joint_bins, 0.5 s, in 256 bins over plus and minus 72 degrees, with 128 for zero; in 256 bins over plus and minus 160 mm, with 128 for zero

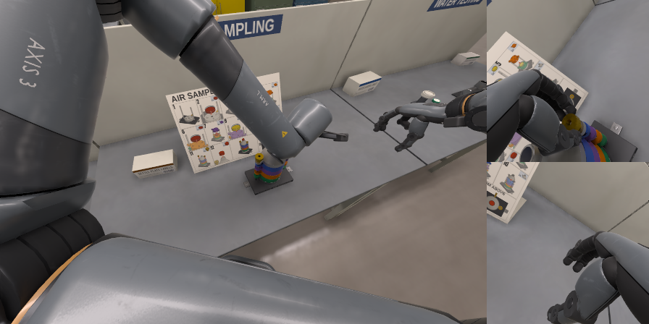R joints 82 108 -85 124 94 -42 14, 541 -342 238, 1 0 -100, 93 37 1, 65, tips 17 6 123, 27 88 125, 6 88 125, -13 41 67. L joints 128 30 -120 120 70 -55 127, 507 -65 172, 1 0 -100, -99 -10 -1, 23, tips 16 -25 124, 25 -64 125, 6 -65 125, -14 -42 56. Torso joints 720. Base. Camera 121 16 584, 57 12 -81, 20 -98 0

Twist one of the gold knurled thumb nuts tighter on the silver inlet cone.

128 128 128 129 127 128 129 174 128 128 128 128 128 128 128 128 128 128 128 128 126 113 138 109 165 99 154 93 129 131 128 129 123 128 128 124 128 128 130 135 128 128 128 128
